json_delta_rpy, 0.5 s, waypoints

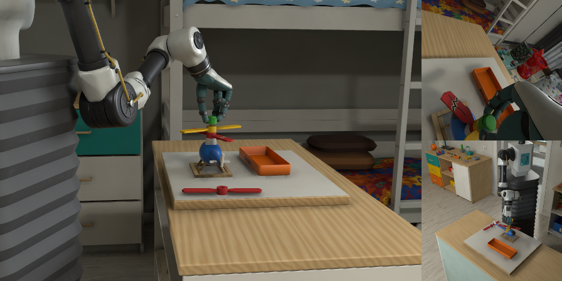R 464 -320 174, 0 0 -100, 91 -41 0, 22, tips 16 28 124, 24 65 125, 6 66 124, -10 41 57, -22 41 52. Base. Camera -952 -856 419, 92 35 -20, 36 -93 2

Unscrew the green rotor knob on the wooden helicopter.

{"arm": {"position": {"x": -0.3, "y": -0.7, "z": 0.2}, "rotation": {"roll": 0.2, "pitch": -0.1, "yaw": 59.0}, "grip": 0.07, "thumb": {"thumb_x": -1.5, "thumb_y": 8.5, "thumb_z": -1.9}, "index": {"index_x": -0.9, "index_y": -6.7, "index_z": -1.8}, "middle": {"middle_x": 0.0, "middle_y": -3.4, "middle_z": -0.8}, "ring": {"ring_x": -1.0, "ring_y": 0.9, "ring_z": -0.8}, "little": {"little_x": 0.3, "little_y": 0.0, "little_z": -0.1}}, "base": {"forward": 0.1, "left": 0.0, "turn_left": 0.0}}
